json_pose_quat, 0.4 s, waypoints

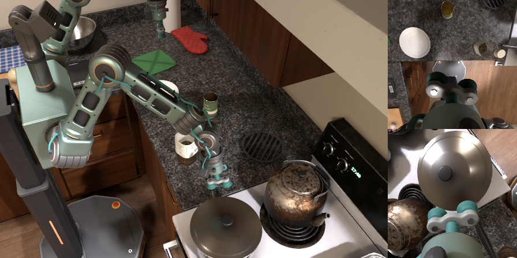R 479 -509 230, 10 -31 -95, -90 37 -22, 40. L 488 28 476, 4 -7 -100, -25 -97 5, 40. Camera 142 -1113 1192, 27 64 -72, 92 -38 0
{"right": {"position": [0.479, -0.509, 0.230], "rotation": [0.042, 0.537, -0.827, 0.159], "gripper": 0.040}, "left": {"position": [0.488, 0.028, 0.476], "rotation": [0.030, 0.992, -0.124, 0.025], "gripper": 0.040}}

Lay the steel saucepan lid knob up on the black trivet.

{"right": {"position": [0.457, -0.513, 0.175], "rotation": [0.107, 0.771, -0.608, 0.158]}, "left": {"position": [0.489, 0.029, 0.476]}}
